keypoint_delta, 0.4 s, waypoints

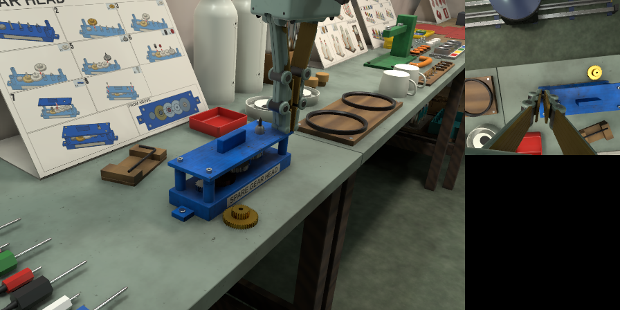R 99 239 670, 0 100 0, -76 0 -65, 7. Base. Camera 331, 2 42 91, 100 -4 0

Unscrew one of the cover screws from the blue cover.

R500500500502501508499501491 B500499500
